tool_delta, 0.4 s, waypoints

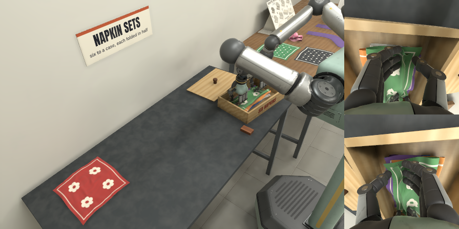R 446 891 1268, -7 99 9, 61 11 -78, 24, tips 0 -32 145, 23 9 147, 0 9 146, -23 9 146. L 298 892 1145, -7 99 9, -62 -12 77, 24, tips 0 33 145, 23 -9 147, 0 -9 147, -23 -9 147. Base. Camera 934, -6 64 77, 100 9 0

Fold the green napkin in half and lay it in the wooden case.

R500501498511500500500t500500500i500500500m500500500r500501500 L500499497489500500501t500500500i500500500m500500500
